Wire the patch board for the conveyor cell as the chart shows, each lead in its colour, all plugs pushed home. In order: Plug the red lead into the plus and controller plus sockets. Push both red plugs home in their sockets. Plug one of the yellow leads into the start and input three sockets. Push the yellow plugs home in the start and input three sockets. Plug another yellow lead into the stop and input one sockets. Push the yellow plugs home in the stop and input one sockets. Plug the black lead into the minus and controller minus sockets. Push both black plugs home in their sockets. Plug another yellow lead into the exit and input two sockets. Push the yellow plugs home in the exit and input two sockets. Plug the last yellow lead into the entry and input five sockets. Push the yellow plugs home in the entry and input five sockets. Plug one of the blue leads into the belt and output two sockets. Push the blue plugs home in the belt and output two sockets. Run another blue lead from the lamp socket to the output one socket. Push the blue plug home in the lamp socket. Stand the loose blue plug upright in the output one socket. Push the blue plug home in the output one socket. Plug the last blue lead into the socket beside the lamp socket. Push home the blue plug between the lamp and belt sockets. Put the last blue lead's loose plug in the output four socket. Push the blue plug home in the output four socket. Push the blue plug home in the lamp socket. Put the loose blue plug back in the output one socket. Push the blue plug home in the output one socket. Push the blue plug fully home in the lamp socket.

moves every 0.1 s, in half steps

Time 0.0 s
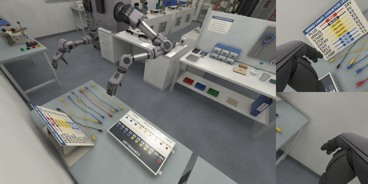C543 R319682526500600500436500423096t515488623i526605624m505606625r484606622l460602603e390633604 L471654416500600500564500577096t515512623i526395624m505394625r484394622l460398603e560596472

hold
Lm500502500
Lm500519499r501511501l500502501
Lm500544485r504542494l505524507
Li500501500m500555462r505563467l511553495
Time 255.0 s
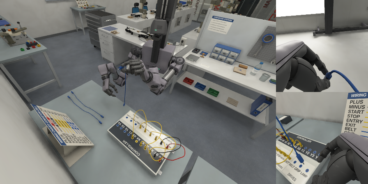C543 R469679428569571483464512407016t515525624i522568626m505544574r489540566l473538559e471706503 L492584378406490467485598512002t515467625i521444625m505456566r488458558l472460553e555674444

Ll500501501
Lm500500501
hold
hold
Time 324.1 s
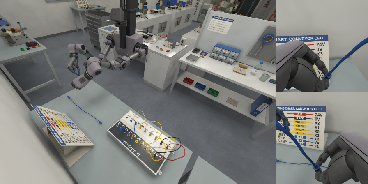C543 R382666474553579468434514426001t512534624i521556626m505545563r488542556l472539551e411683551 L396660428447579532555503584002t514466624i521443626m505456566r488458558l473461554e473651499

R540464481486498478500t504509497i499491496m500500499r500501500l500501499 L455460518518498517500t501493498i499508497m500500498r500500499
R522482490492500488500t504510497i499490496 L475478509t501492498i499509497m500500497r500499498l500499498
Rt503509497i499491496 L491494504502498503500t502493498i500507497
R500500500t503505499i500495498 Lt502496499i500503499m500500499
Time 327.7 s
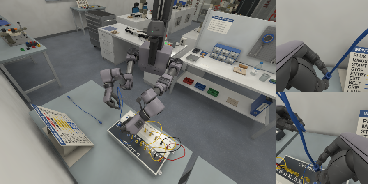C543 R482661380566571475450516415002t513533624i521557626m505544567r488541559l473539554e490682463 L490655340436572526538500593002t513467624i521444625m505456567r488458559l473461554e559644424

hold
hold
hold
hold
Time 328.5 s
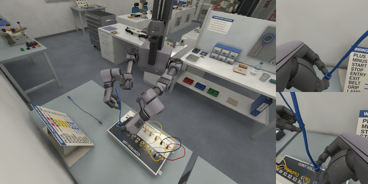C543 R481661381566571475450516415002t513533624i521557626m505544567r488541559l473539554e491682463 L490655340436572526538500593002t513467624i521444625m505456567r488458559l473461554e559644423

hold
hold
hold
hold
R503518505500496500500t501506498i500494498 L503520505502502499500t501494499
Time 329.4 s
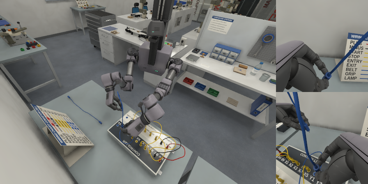C543 R484674387568572483461515409002t512534624i521556626m505544565r488542558l472540553e492690467 L493669347441572537548494588001t513465624i521443625m505456566r488458558l473461553e561656423

R524576547503472501500t502508498i499492497r500501499l500500499 L524586547513526494500t502492498i499509497m500500498r500499498l500499499
R522576548503472501500t503510497i499490496m500500499r500500499 L523586545514526496500t502490497i499510496l500499498
R522576548501470502500t503512497i499489496m500500498r500500498l500501499 L522590548513526494500t503489497i499512496
R522576548501470502500t503513496i499487495l500501499 L522584548513526494500t503487496i499513495m500499499r500500499
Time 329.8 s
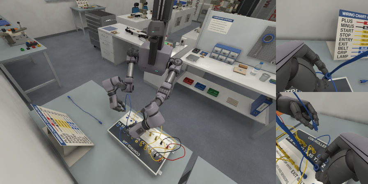C543 R489690397569572498480516403001t512534624i521556626m505544564r488542557l472540552e494701475 L498687357452570553562484577000t512465624i521444625m505456564r488457556l472460551e563668424

R522576543503472501500t503511497i499489496 L520586544513524494500t503489497i499511496
R516580530502482499500t503507498i499493497 L514592529509516496500t504487496i499512495
R507584514500490500500 L507596514t504489497i499511496m500500499
R503576505m500500501r500500501 L503584505502504499500t503494499i499506498
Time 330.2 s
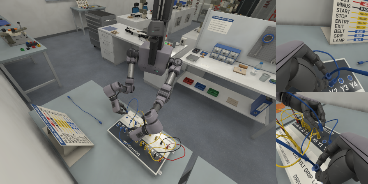C543 R492704403569572506491517402001t512534624i521556625m505544563r488542556l472540551e495710483 L501703363459568561569479570000t512465624i521444625m505455563r488457556l472460551e565675426

R500558500t503508498i499492498 L501564502t503492498i499508497
R499538498t503510497i499490497 L501542497t503489497i499512495
R499528498t503507498i499492498 L501532497t503490497i499510496
R500514500 L499516498t503493498i500507497m500500501
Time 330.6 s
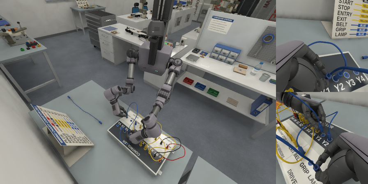C543 R492714403569573506492516402001t512534624i521556626m505544564r488542557l472540551e496713486 L501714363460568562570479569001t513466624i521445625m505455562r488457556l472460551e566675425

Lr500500501
Rt503508498 Ll500500501
Lm500501501
hold
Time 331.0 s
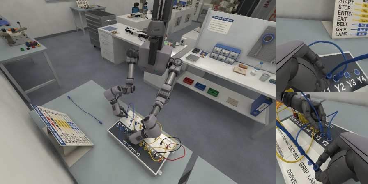C543 R492714403568573506492517402002t513534624i521556626m505544564r488542557l472540551e496713486 L501714363460568561569479569001t514466624i521445625m505455564r488457557l472460552e566675425

hold
hold
hold
hold
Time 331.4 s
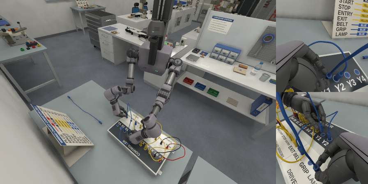C543 R492714403568573506492517402002t513534624i521556626m505544564r488542557l472540551e496713486 L501714363460568561569479569001t514466624i521444625m505456564r488457557l472460552e566675425

hold
hold
L502502499
R500502500 L503506498
R500506500 L503506498
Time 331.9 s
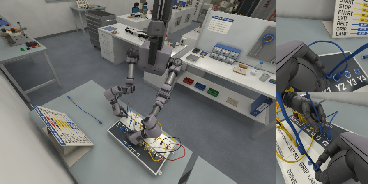C543 R492714403568573506492516402002t513534624i521556626m505544564r488542557l472540551e496713486 L501715363460568562569478569001t514466624i521444625m505456564r488457557l472460552e566675425

R500508500 L502506499
R500508500 L500506500
R500506500 L498508501
R500504500 Lt501491498i499508498
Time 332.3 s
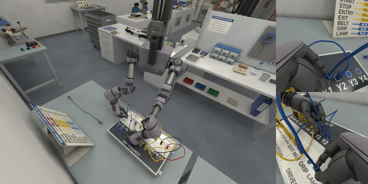C543 R492716403569573506492517402002t513534624i521556626m505544564r488542557l472540551e497714487 L501716362460568561569479569001t515467624i521445625m505456564r488457557l472460552e566675425

L501506502t501489497i499510497
L501506502t501488496i499511496m500499499l500500499
Lt501486496i499512495r500500499
L499506503500500500500t502484495i499514494
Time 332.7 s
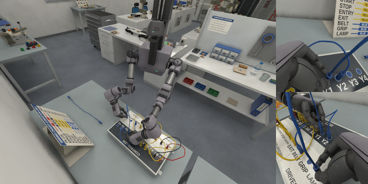C543 R492716403568573506492516402002t513534624i521556626m505544564r488542557l472540551e497714487 L501716362460568561569479569001t515467624i521446625m505455563r488457556l472460551e566674425

Lt502483495i499515494
hold
hold
Lt502482494i499515493
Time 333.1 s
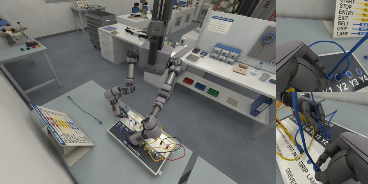C543 R492716403568573506492516402002t513534624i521556626m505544564r488542557l472540551e497714487 L501716362460568561569479569001t514466624i521446625m505455563r488457556l472460551e566675425

hold
L501502502
hold
hold
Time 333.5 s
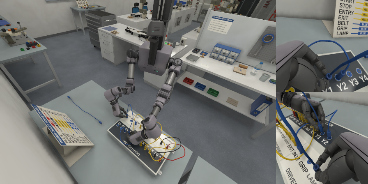C543 R492716403568573506492516402002t513534624i521556626m505544564r488542557l472540551e497714487 L501716362460568561569479569001t513466624i521446625m505455563r488457556l472460551e566675425

hold
hold
hold
L501496502
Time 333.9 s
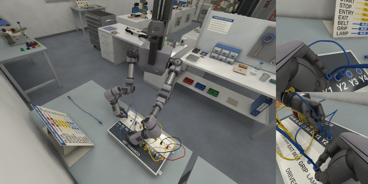C543 R492716403568573506492516402002t513534624i521556626m505544564r488542557l472540551e497714487 L501716362460568561569479569001t513466624i521446625m505455563r488457556l472460551e566675425

L501490502
hold
L500496500t503488497i499510496
Lt503492498i499507498
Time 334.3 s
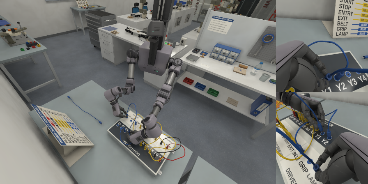C543 R492716403568573506492517402002t513534624i521556626m505544564r488542557l472540551e497714487 L501715363460568561569479569001t512466624i521446625m505455563r488457556l472460551e566676425

Lr500500501
Lm500501501l500500501
Lt503491498
L498500501
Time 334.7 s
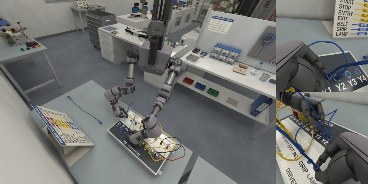C543 R492716403568573506492516402002t513534624i521556626m505544564r488542557l472540551e497714487 L501715362460568561569479569001t513466624i521445626m505456564r488457557l472460552e566676425

hold
L498500501
Lt501493498i500505498
Lt500501501i500497502m500501511r500503509l501502508
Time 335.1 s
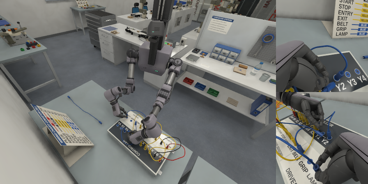C543 R492716403569573506492516402002t513534624i521556626m505544564r488542557l472540551e497714487 L501715363460568561569479569000t515461624i521451624m505456564r488457557l472460552e566676426

Lt500498501i500501501
Lt500497501i500502500
Lt500494500i500505499
Lt500492499
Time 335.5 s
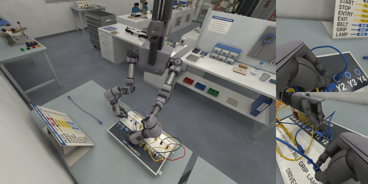C543 R492716403569573506492516402002t513534624i521556626m505544564r488542557l472540551e497714487 L501714362460568561569479569000t515462626i521451625m505457572r489460565l473462560e566676425

Lt500491499
Lt501492498i500503499
Lt501486496i499510496m500500501r500499499l500500498
Lt502480493i499516493m500500497r500500497
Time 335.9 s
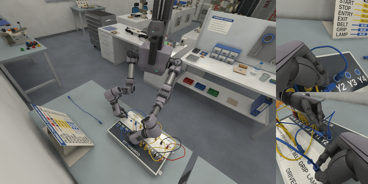C543 R492716403569573506492516402002t513534624i521556626m505544564r488542557l472540551e497714487 L501714362460568561569479569000t514461626i520452625m505457572r489460565l473462559e566676425

Lt502478492i498518491r500500497l500500497
Lm500500497r500500497
Lm500500497r500500497l500500498
Lm500500497r500500497l500500498
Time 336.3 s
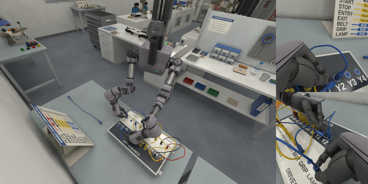C543 R492716403568573506492516402002t513534624i521556626m505544564r488542557l472540551e497714487 L501715363460568561569479569000t512459625i520454624m505456568r489460561l473462556e566676426

Lm500500497r500500497l500500498
Lm500500497r500499497l500500498
Ll500499498
Lm500500497r500499498l500499498
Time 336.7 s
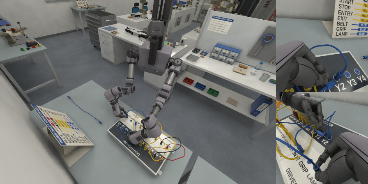C543 R492716403568573506492516402002t513534624i521556626m505544564r488542557l472540551e497714487 L501715363460568561569479569000t512459625i520454624m505455565r488459558l473462553e566676426

Lr500499498l500499498
Lm500500498r500499499l500499498
Lr500498499
Ll500499499
hold
hold
Rt502507498l500499501
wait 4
